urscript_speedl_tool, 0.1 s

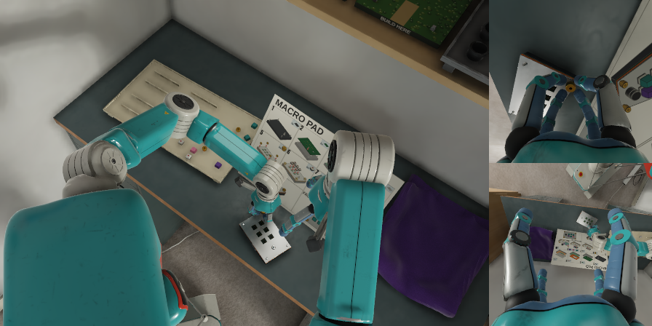R 163 686 269, 0 100 0, -26 0 97, 126, tips 0 -73 123, 72 0 123, 0 72 123, -72 0 123. L 105 1206 503, 0 100 0, -29 0 96, 20, tips 0 17 123, 17 0 123, 0 -17 123, -17 0 123. Base. Camera 1245, 3 88 48, 100 -4 0

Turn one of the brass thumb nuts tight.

speedl(in_tool([0.000, 0.000, 0.000, 0.00, 0.00, 0.00]), a=5) # right
rq_move(0) # right
set_thumb([0.000, 0.000, 0.000]) # right
set_index([0.000, 0.000, 0.000]) # right
set_middle([0.000, 0.000, 0.000]) # right
set_ring([0.000, 0.000, 0.000]) # right
speedl(in_tool([0.000, 0.000, 0.000, 0.01, -0.04, -0.23]), a=5) # left
rq_move(214) # left
set_thumb([0.000, 0.000, 0.000]) # left
set_index([0.000, 0.000, 0.000]) # left
set_middle([0.000, 0.000, 0.000]) # left
set_ring([0.000, 0.000, 0.000]) # left
set_base([0.000, 0.000, 0.00])
